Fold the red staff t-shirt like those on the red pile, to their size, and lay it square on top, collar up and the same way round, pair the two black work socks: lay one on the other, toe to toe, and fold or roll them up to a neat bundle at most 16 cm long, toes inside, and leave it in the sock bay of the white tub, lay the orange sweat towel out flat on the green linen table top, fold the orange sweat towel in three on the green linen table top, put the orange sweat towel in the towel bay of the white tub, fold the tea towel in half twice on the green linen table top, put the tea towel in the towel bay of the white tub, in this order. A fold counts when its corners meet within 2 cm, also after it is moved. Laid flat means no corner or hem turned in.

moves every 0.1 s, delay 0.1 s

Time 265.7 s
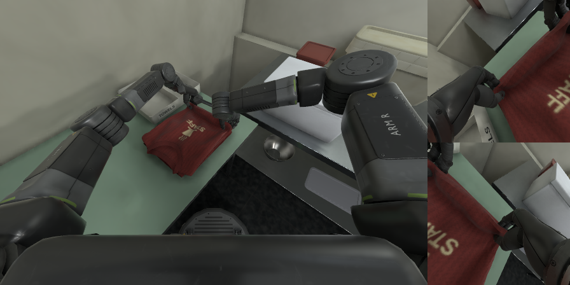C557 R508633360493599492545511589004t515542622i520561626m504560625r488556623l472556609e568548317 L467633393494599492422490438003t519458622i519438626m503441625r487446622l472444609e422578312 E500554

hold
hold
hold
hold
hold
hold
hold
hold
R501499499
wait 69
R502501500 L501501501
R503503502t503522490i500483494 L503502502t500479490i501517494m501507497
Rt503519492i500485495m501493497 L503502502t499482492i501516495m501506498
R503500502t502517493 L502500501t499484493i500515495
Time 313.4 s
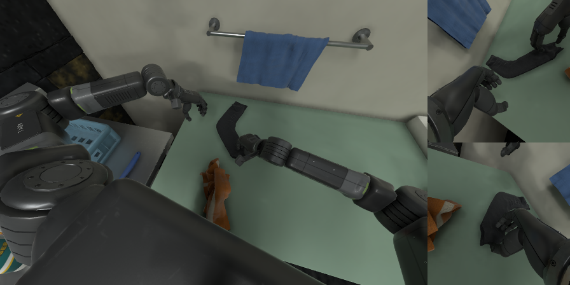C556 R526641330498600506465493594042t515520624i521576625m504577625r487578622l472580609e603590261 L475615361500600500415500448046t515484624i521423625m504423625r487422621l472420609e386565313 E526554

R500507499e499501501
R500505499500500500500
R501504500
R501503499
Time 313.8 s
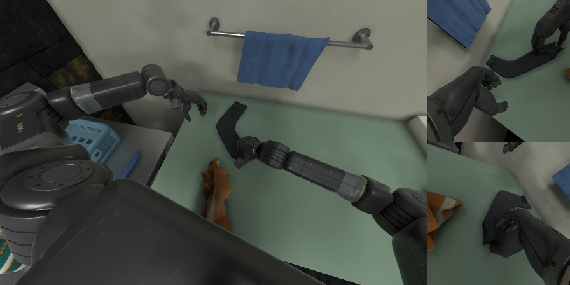C556 R526644330497600507466493594045t515517625i521577625m504577625r487578622l472580609e603591261 L475615361500600500415500448046t515484624i521423625m504423625r487422621l472420609e386565313 E526554

R501503499
hold
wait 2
R501503500t500503500i500499500m500499500r500494500l500495500
R500503501t501509499i500496500m500498500r500493500l500493500
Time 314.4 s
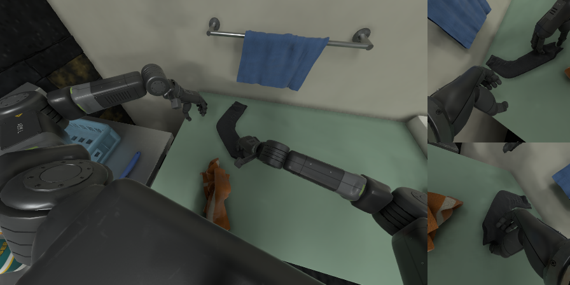C556 R526644330497600507466493594046t515516624i521577625m504577625r487578622l472580609e602591261 L475615361500600500415500448046t515484624i521423625m504423625r487422621l472420609e386565313 E526554

R500503502501500500500t501518497i499491499m500495499
R500503502t502521496i499490499m500495499
R500502501t502524493i500487497m500492498r500497500l500497500
R501501501501500501500t501517495i500488497m500492499r500495500l500495500
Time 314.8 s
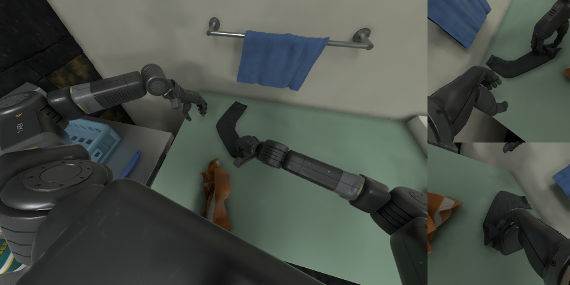C556 R525644331497600507465492594021t516534621i520569625m504572624r488571622l472573609e602592262 L475615361500600500415500448046t515484624i521423625m504423625r487422621l472420609e386565313 E526554

R501501500t501510497i500491498m500493499r500494500l500494500
R501501501502500501500t500503500i500495499m500495500r500494500l501495500
R500501501t500499501i500496500m500496500r500495500l501495500
R500501501r500496500
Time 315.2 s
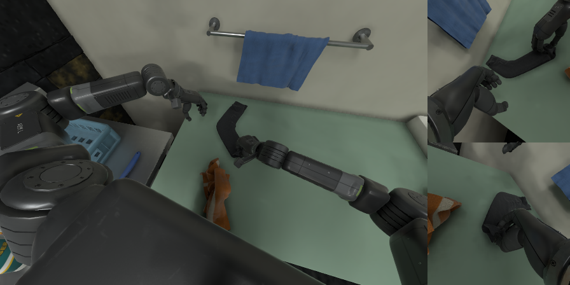C556 R525645332496599509465490593003t517544619i521560623m504564623r488564622l472566609e602592261 L475615361500600500415500448046t515484624i521423625m504423625r487422621l472420609e386565313 E526554

R500500501501500500500t500500501m500497500r500497500l500497500
R500501501502500500500t500503500i500497500r500497500l500497500
R500501501502500501500t500506498i500495499m500497500
R500501501502501501500t501510496i500493498m501496499r500498500l500497500
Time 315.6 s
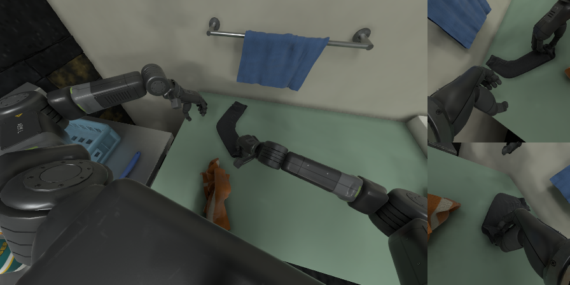C556 R525645333496599511465488593002t516543621i521558624m504561623r488560622l473562609e602593261 L475615361500600500415500448046t515484624i521423625m504423625r487422621l472420609e386565313 E526554

R500501502502501501500t501511496i500493498m501496500r500498500
R500501502503500501500t501514494i499491497m500496499
R500501502503500501500t502516493i499489496m500495499r500498500l500499500
R500501501504500502500t502517493i499488496m500495499r500498500l500498500
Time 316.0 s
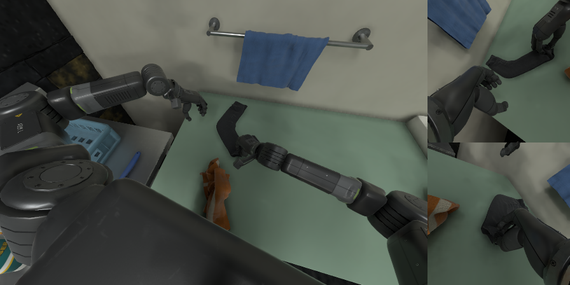C556 R524645334495599515466484593000t516543621i521558624m504558623r488558622l473560609e601594260 L475615361500600500415500448046t515484624i521423625m504423625r487422621l472420609e386565313 E526554

R500501501504500502500t502517492
R500501501503500501500t502518491i499486495m500495498r500498500l500498500
R500501500502500500500m500495498l500498500
Rt502518492
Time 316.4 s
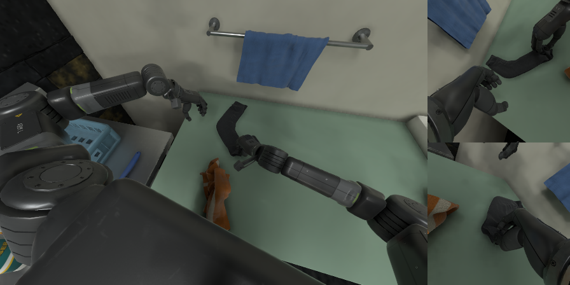C556 R524645334493598519466480592000t516544621i520559625m504557624r488555622l472557609e602596258 L475615361500600500415500448046t515484624i521423625m504423625r487422621l472420609e386565313 E526554

R501501500r500499500
hold
Rt502519491i500485495m501494498r500499500l500499500
hold
Ri500484494
Rt502520491m500494498r500499500
hold
Rt502521490i499484494l500499500
Rm500493497r500499500
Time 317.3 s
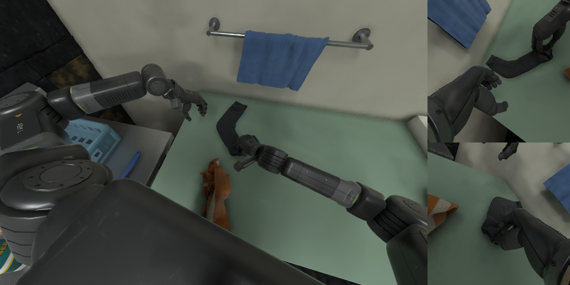C556 R524644334493598520466479592000t517544622i521559625m504556624r488553622l472555609e602596258 L475615361500600500415500448046t515484624i521423625m504423625r487422621l472420609e386565313 E526554

Ri499483494
hold
Rl500499500
Ri499483493r500499500
Rt502522489
hold
R501500500499500500500
R500498501498500500500
R499495504496500499500
R498490508493500497500
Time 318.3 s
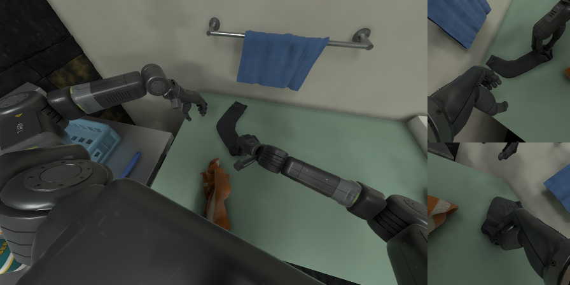C556 R524644335493598519466480592000t516544622i521558626m504556624r488552622l472553609e602596259 L475615361500600500415500448046t515484624i521423625m504423625r487422621l472420609e386565313 E526554

R497485511491500496500
R496482513490500496500
R495482514491500497500
R494483514492500497500
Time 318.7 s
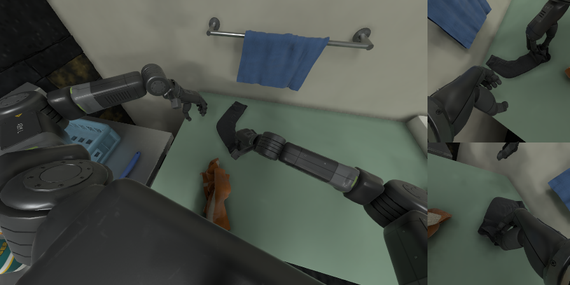C556 R523640338497600508466491593000t516544622i521558626m504555624r488551622l472553609e599589266 L475615361500600500415500448046t515484624i521423625m504423625r487422621l472420609e386565313 E526554

R494484514492500497500
R495485514493500498500e485481520
R496487512494500498500
R497491509
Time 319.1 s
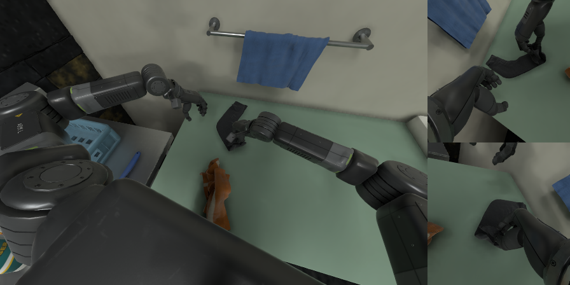C556 R521634343501600497465503594000t516544622i521558626m504555624r488551622l472553609e593582275 L476615361500600500415500448046t515484624i521423625m504423625r487422621l472420609e386565313 E526554

R498495504498500499500
hold
hold
hold
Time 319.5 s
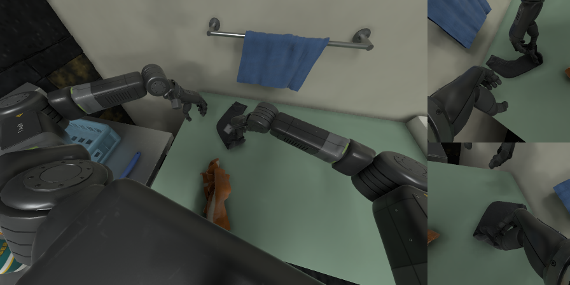C556 R520632346503600493465507594000t516544622i521558626m504555624r488551622l472553609e590580278 L476615361500600500415500448046t515484624i521423625m504423625r487422621l472420609e386565313 E526554

R500500501499500500500
R499501503
R498502507497500499500
R496504511495500498500
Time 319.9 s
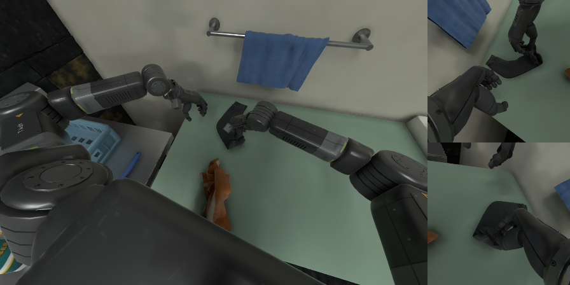C556 R520633347503600492465508593000t516544622i521558626m504555624r488551622l472553609e590580278 L476615361500600500415500448046t515484624i521423625m504423625r487422621l472420609e386565313 E526554

R495505513493500497500
R494507514493500497500
R495507514493500497500
R495508514493500497500
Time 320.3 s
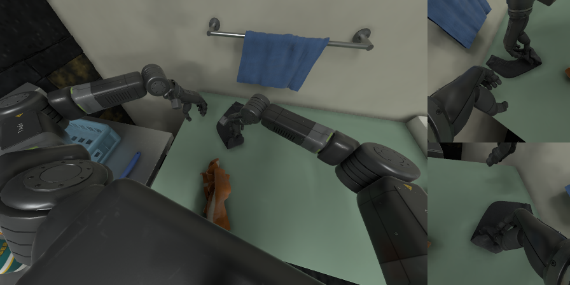C556 R518635351506599484466517592000t516544622i521558626m504555624r488551622l472553609e582578283 L476615361500600500415500448046t515484624i521423625m504423625r487422621l472420609e386565313 E526554

R495508514493500497500
R495510513493500497500
R496510512494500498500
R496509511494500498500
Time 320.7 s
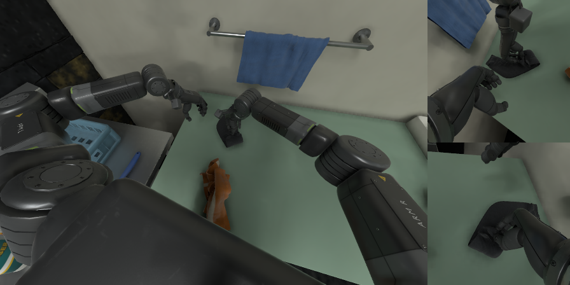C556 R516639357510596473467529590000t516544622i521558626m504555624r488551622l472553609e571578287 L476615361500600500415500448046t515484624i521423625m504423625r487422621l472420609e386565313 E526554

R497506507496500498500
R498503504498500499500
hold
R500500500500501500500
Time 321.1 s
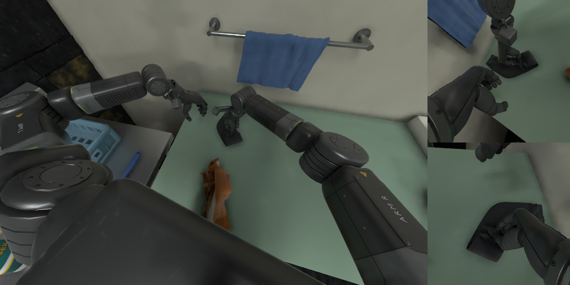C556 R515642360512594468467534588000t516544622i521558626m504555624r488551622l472553609e562577289 L476615361500600500415500448046t515484624i521423625m504423625r487422621l472420609e386565313 E526554

R501499499
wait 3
R500499499
R499499499502500501500
R498500500504500501500t501515493i500487495m501496498r500501500l500501500
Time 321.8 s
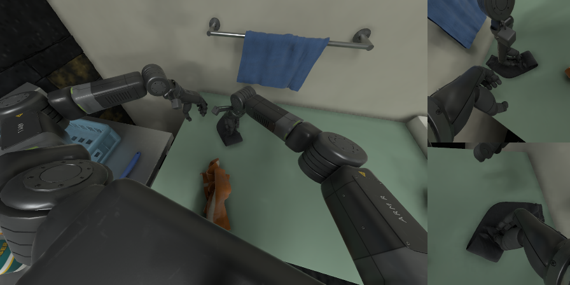C556 R515642360512594468468534588000t516544622i521558626m504555624r488551622l472553609e561577289 L476615361500600500415500448046t515484624i521423625m504423625r487422621l472420609e386565313 E526554

R498501502505500502500t500501499i500495498m501501500r500506500l500506500
R498501503506500502500t499492502i500501500m500504501r500507499l500507500
R497500504507500503500t498490503i500502500m500504501r500507500
R497499505510500504500t499488502i500506500m500506501r500507500l500506500
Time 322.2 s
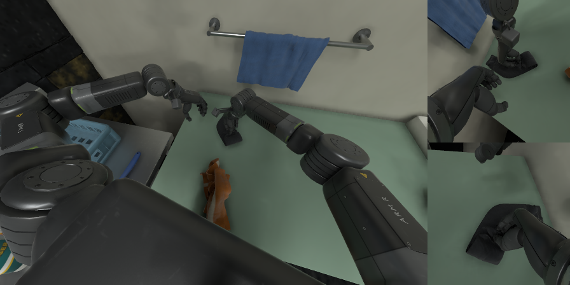C556 R514642361510596474467528590001t516541622i521557625m504557625r488556622l472558609e563579289 L476615361500600500415500448046t515484624i521423625m504423625r487422621l472420609e386565313 E526554

R498498507512500504500t499492501i500503500m500503500r500503500l500504500
R498498507513500505500t500494500i500505500m500505500r500505500l500506500
R497499508513500505500t500499500i500502500m500502500r500503500l500503500
R495499511512500504500t500497500i500505500m500505500r500505500l500505500
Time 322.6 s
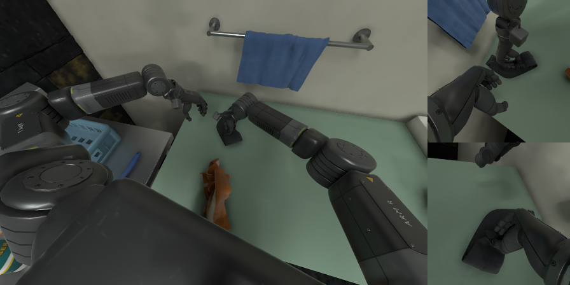C556 R513642365505599488466513593018t515529625i521562625m504562625r488562622l472564609e568581287 L476615361500600500415500448046t515484624i521423625m504423625r487422621l472420609e386565313 E526554

R495498514511500504500t500498500i500503500m500502500r500503500l500503500e499502500
R494498516510500504500t500495500i500505500m500505500r500505500l500505500
R494498517509500503500t501497500i500502500m500502500r500502500l500502500
R493497517507500503500t501495500i500504500m500505500r500504500l500505500
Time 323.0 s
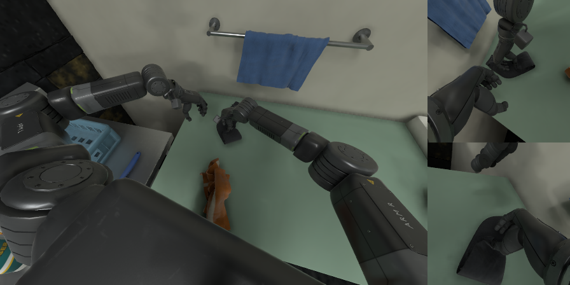C556 R510642371499600502466497594026t514526625i521567625m504567625r487568622l472570609e569583286 L476615361500600500415500448046t515484624i521423625m504423625r487422621l472420609e386565313 E526554

R494496516506500502500t500498500i500502500m500502500r500502500l500502500
R496495510504500502500t500497500i500504500m500504500r500504500l500504500
R499493503503500501500m500502500
R501488499t500497500i500504500m500503500r500504500l501504500
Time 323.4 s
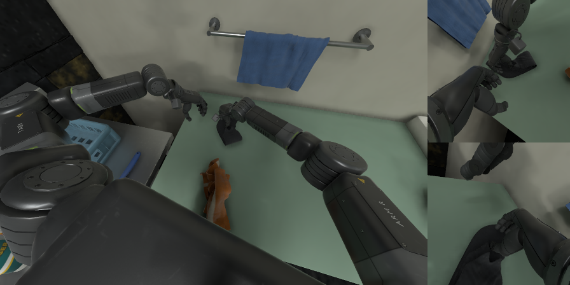C556 R508641377496599510466489593034t515522625i521571625m504571625r487572622l472574610e565583287 L476615361500600500415500448046t515484624i521423625m504423625r487422621l472420609e386565313 E526554

R502483497t500498500i500502500r500502500l501502500
R502480495t500497500i500503500m500503500r500502500l500502500
R503480493r500502500l500502500
R502483494m500502500
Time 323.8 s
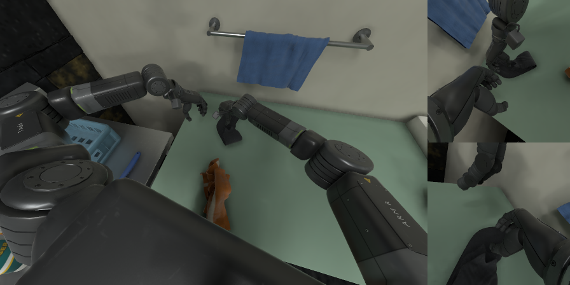C556 R508636377496599511466488593041t515519625i521575625m504574625r487575622l473577610e567582287 L476615361500600500415500448046t515484624i521423625m504423625r487422621l472420609e386565313 E526554

R502488495
R501493497
hold
hold
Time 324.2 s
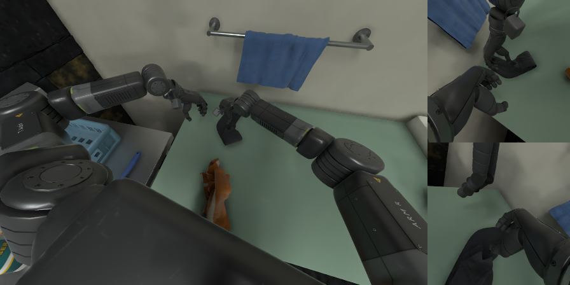C556 R509632375496599511466488593044t515518625i521576625m504576625r487577622l473579610e570580287 L476615361500600500415500448046t515484624i521423625m504423625r487422621l472420609e386565313 E526554

hold
R502499494
R504499489
R508500481
R510501475499500500500
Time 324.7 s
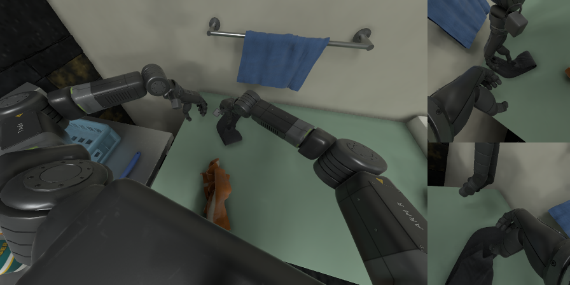C556 R509631374496599511466488593044t515518625i521576625m504576625r487577622l473579610e572580286 L476615361500600500415500448046t515484624i521423625m504423625r487422621l472420609e386565313 E526554

R512502469498500499500e525502489
R512504467e526502488
R513505468498500499500
R512508468
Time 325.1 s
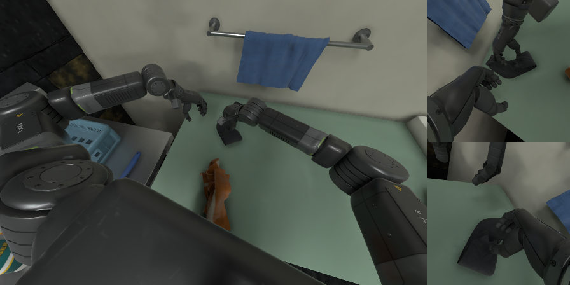C556 R513632365496599510466489593044t515518625i521576625m504576625r487577622l473579610e582581282 L476615361500600500415500448046t515484624i521423625m504423625r487422621l472420609e386565313 E526554

R511509471
R509512475
R507512482
R504510488
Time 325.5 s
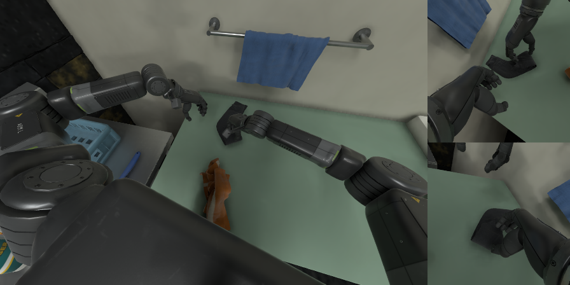C556 R517636352497600509466490594044t515518625i521576625m504576625r487577622l473579610e589585276 L476615361500600500415500448046t515484624i521423625m504423625r487422621l472420609e386565313 E526554

R502510493
R501512497
R501512499
R500510499
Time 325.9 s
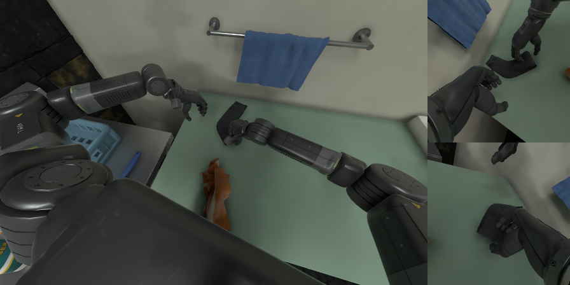C556 R518641349497600509466491594044t515518625i521576625m504576625r487577622l473579610e591588274 L476615361500600500415500448046t515484624i521423625m504423625r487422621l472420609e386565313 E526554

R500507499
R501506499
hold
hold
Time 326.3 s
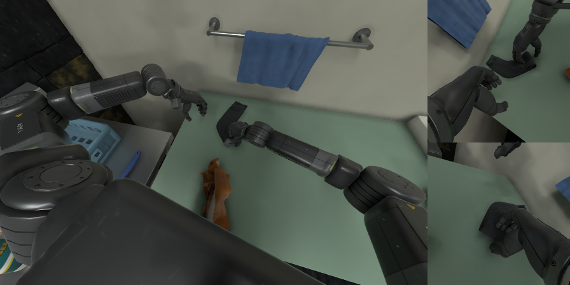C556 R518644350497600509466490593043t515518625i521576625m504576625r487577622l473579610e590589273 L475615361500600500415500448046t515484624i521423625m504423625r487422621l472420609e386565313 E526554

hold
R501504500502500501500t500502500i500499501m500499501r500498500l500499500
R501503500504500502500t500506499i500498500m500499500r500494500l500494500
R500503500504500502500t501516497i500494499m500497499
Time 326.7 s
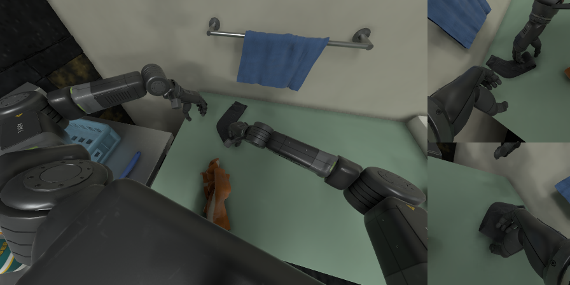C556 R518643350496599511466488593043t515517625i521574626m504575625r487576622l473578610e590590273 L476615361500600500415500448046t515484624i521423625m504423625r487422621l472420609e386565313 E526554

R500504501503500501500t501521496i500492498m500496499r500496500
R499503502503500501500t502524494i500488498m500494499r500498500l500498500
R500502501t502521493i499486497m500492499r500497500l500497500
R500501501t502515494i499487497m500493499r500495500l500495500
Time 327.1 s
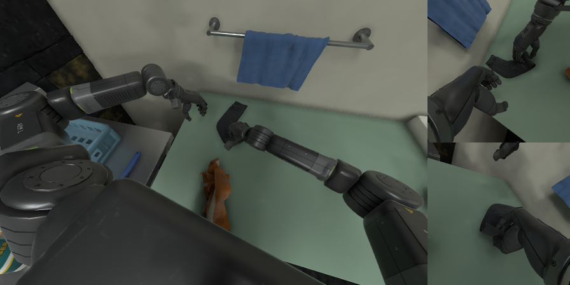C556 R518644351494599516466483593012t516541620i521566624m504570624r487570622l473572610e591592271 L475615361500600500415500448046t515484624i521423625m504423625r487422621l472420609e386565313 E526554

R500501501500500500500t501509496i500490497m500493499r500494500l500494500
R500501501t501507498
R500501501t501509497i500490498m500494500r500496500l500496500
R500501501t501510496i499489497m500494499
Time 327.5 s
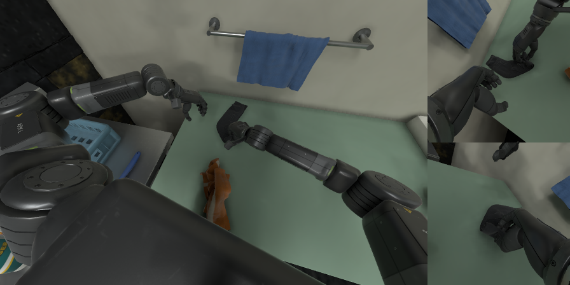C556 R517644352494598517466482592003t517545619i521562623m504564623r487564622l472566610e590592272 L476615361500600500415500448046t515484624i521423625m504423625r487422621l472420609e386565313 E526554

R500501501t501511495i499489497m500494499r500497500l500497500
R500501502t501513495i500488497m501494499r500497500l500497500
R500501502
R500501502t501514494i500487496m500494498r500498500l500498500
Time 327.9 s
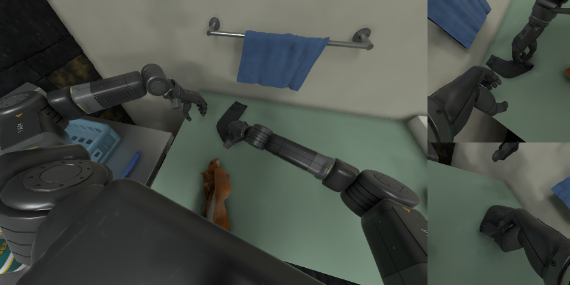C556 R517644353494598517466482592002t517545620i521561624m504562624r487560622l472562610e590592272 L476615361500600500415500448046t515484624i521423625m504423625r487422621l472420609e386565313 E526554

R499501502t501515493i499486495m500493498r500497500l500498500
R499501502t501516493l500498500
R500501502
Rr500499500l500499500
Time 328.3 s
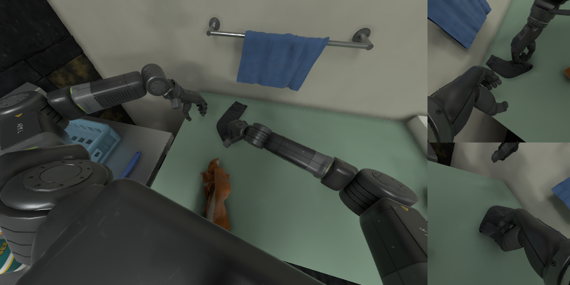C556 R517644354494598516466483592001t517545620i520561625m504560624r487557622l472560610e589592273 L475615361500600500415500448046t515484624i521423625m504423625r487422621l472420609e386565313 E526554

Ri500485495
Rm500493498r500499500l500499500
Rt501516493
Rt501517492i499484494r500499500l500499500
Rm501493497r500499500
Rt501518492l500499500
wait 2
Ri499483494r500499500
hold
Rm500492497
Rl501499500
hold
Rr500499500
Rt501519491
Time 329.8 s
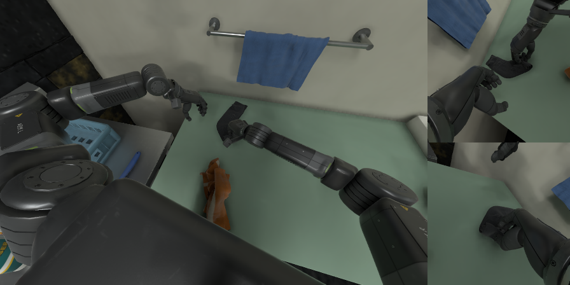C556 R517643354494598516466482592001t517545621i521561626m504560625r487555622l473556610e589591273 L475615361500600500415500448046t515484624i521423625m504423625r487422621l472420609e386565313 E526554

R501500498
R502498495499499499500e503493502
R505494491497498499500e507488502
R508491487495496498500i499482493r500499499e511486500
R511491484496495499500m500491496e514488496
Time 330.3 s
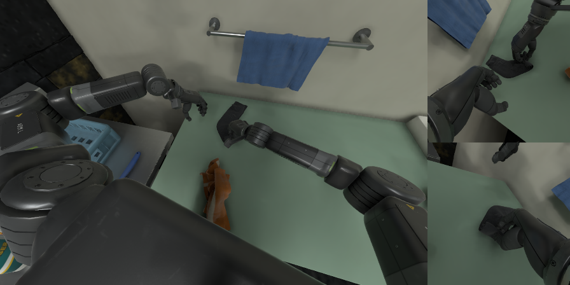C556 R518642352495599514464485592001t517545621i521561626m504560625r487555622l473556610e590589273 L476615361500600500415500448046t515484624i521423625m504423625r487422621l472420609e386565313 E526554

R513493482497494499500e517490493
R514495481499493500500l500499500
R516496481500493500500
R518497482501493501500
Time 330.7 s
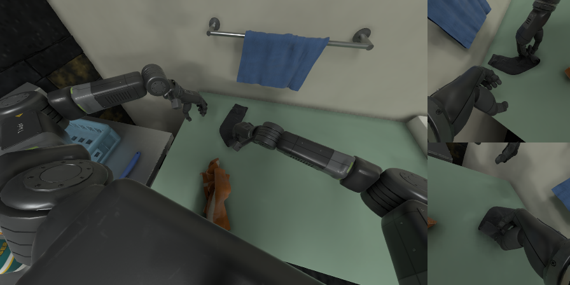C556 R522640345495599510457488589000t517545621i521561626m503560625r487554621l473556610e597586270 L476615361500600500415500448046t515484624i521423625m504423625r487422621l472420609e386565313 E526554

R518498482501493501500
R518499482501493501500
R518499482501493501500
R519499482501493500500
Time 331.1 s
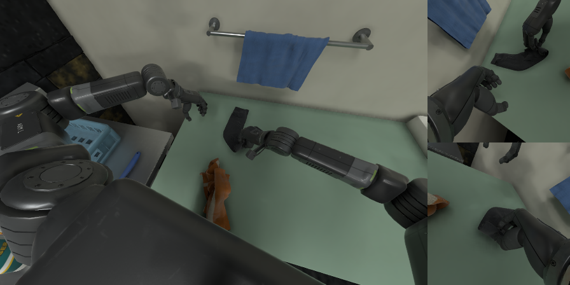C556 R529640339493599512449486585000t517545621i521562626m503559625r487554621l473555610e605584264 L475615361500600500415500448046t515484624i521423625m504423625r487422621l472420609e386565313 E526554

R519499483501493500500
R519499484500493500500e517485486
R519499484500494500500e516484487
R519499484499494500500e515485486
